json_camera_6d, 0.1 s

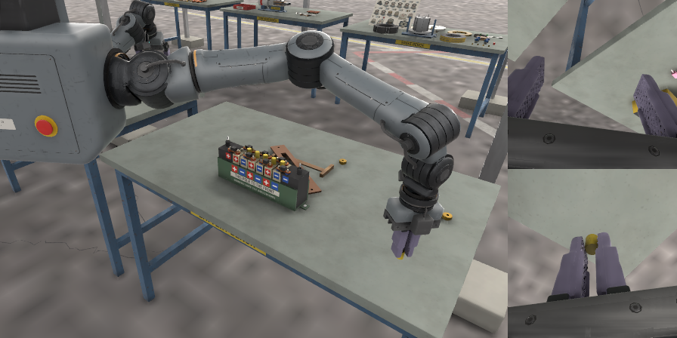R 316 170 782, -1 85 52, 99 -5 10, 14. L -385 -418 1439, 1 61 79, -100 -3 4, 94. Base. Camera 660, 1 -85 -52
{"right": {"position": [0.316, 0.170, 0.782], "rotation": [-0.108, -0.517, 0.849, 0.994, -0.049, 0.096], "gripper": 0.014}, "left": {"position": [-0.385, -0.418, 1.439], "rotation": [-0.051, 0.789, -0.612, -0.999, -0.034, 0.040], "gripper": 0.094}, "base": [0.000, 0.000, 0.000]}

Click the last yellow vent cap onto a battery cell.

{"right": {"position": [0.312, 0.161, 0.783], "rotation": [-0.108, -0.517, 0.849, 0.994, -0.049, 0.097], "gripper": 0.000}, "left": {"position": [-0.385, -0.419, 1.439], "rotation": [-0.051, 0.789, -0.612, -0.999, -0.034, 0.040], "gripper": 0.094}, "base": [0.000, 0.000, 0.000]}
